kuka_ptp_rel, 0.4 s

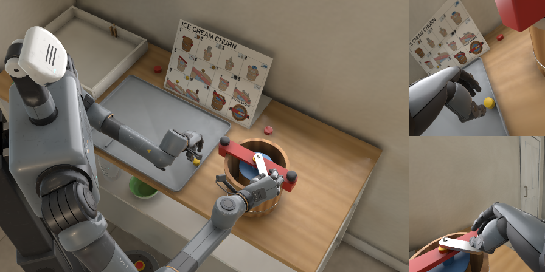R joints 18 37 -47 88 -47 -13 139, 622 -43 249, 39 71 -59, 91 -21 35, 13, tips 17 32 123, 25 62 125, 6 62 125, -13 40 67. L joints -2 27 -44 98 -19 -84 103, 443 224 65, 1 0 -100, -60 -80 -1, 31, tips 17 -23 123, 26 -71 124, 6 -71 125, -13 -40 67. Torso joints 844. Base. Camera 260 -834 1572, 12 59 -79, 97 -23 -2

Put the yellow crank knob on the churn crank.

R: PTP_REL {A1 0.07, A2 0.01, A3 -0.08, A4 -0.01, A5 0.06, A6 -0.06, A7 -0.01}
L: PTP_REL {A1 0.43, A2 -0.50, A3 -0.21, A4 -1.44, A5 -0.11, A6 0.72, A7 0.38}
L: GRIP(31.5)
